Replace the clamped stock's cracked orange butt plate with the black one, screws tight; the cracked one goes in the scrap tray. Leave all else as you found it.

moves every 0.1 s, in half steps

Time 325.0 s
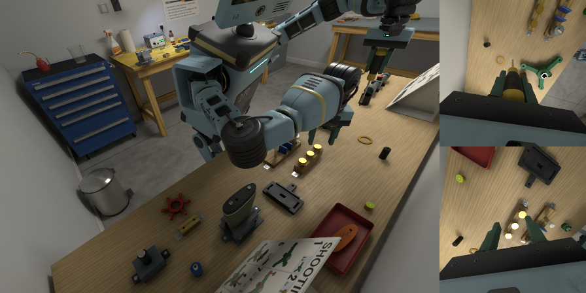C540 R572611376500600500401500514052e507574341 L626575421500600500427500568029e613531497

B497491480
B494486468
B492481457
B490476447
B488472438
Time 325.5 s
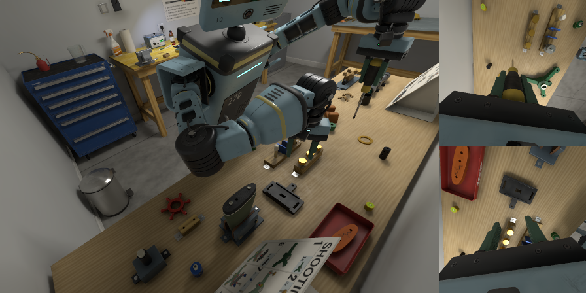C540 R547611361500600500404500529052e482574337 L607575398500600500438500578029e607531478

B487470432
B486468426
B485466422
B485466421
B485466422
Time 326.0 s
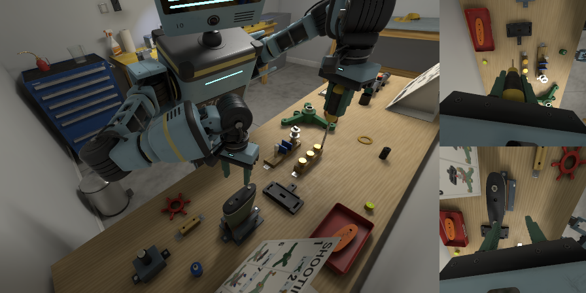C540 R495611343500600500416500555052e427574338 L563575362500600500462500592029e586531439

B485467425
B486469429
B488472435
B490475442
B491479451
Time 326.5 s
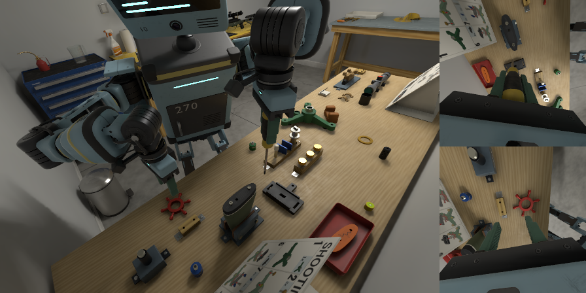C540 R448611341500600500432500573052e378574353 L518575342500600500486500599029e558531411

B493483462
B495488473
B498493485
hold
hold
